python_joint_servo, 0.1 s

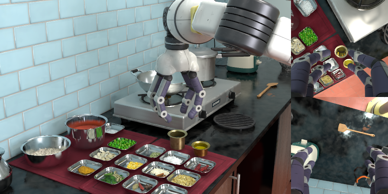R joints 1 107 9 88 107 -100 -89, 517 -868 239, 0 0 -100, 0 100 0, 202, tips 29 -117 235, 29 116 235, -29 116 235, -29 -116 235. L joints 116 24 -108 90 -67 83 -78, 715 139 147, 0 0 -100, -75 -66 0, 66, tips 29 46 234, 29 -46 235, -29 -46 235, -29 46 234. Torso joints 570. Camera 390 1494 655, 29 -90 -31, -95 -31 -1
right.servo_j([0.019, 1.874, 0.149, 1.542, 1.873, -1.739, -1.553])
right.gripper.move(0.202)
right.move_thumb(0.029, -0.117, 0.235)
right.move_index(0.029, 0.116, 0.235)
right.move_middle(-0.029, 0.116, 0.235)
right.move_ring(-0.029, -0.116, 0.235)
left.servo_j([2.016, 0.424, -1.886, 1.576, -1.164, 1.456, -1.360])
left.gripper.move(0.066)
left.move_thumb(0.029, 0.046, 0.234)
left.move_index(0.029, -0.046, 0.235)
left.move_middle(-0.029, -0.046, 0.235)
left.move_ring(-0.029, 0.046, 0.234)
torso.move(0.570)

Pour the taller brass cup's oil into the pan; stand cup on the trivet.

right.servo_j([0.017, 1.875, 0.150, 1.541, 1.874, -1.738, -1.553])
left.servo_j([2.012, 0.424, -1.887, 1.577, -1.167, 1.452, -1.357])
left.gripper.move(0.067)
left.move_thumb(0.029, 0.046, 0.235)
left.move_index(0.029, -0.047, 0.235)
left.move_middle(-0.029, -0.047, 0.235)
left.move_ring(-0.029, 0.046, 0.235)
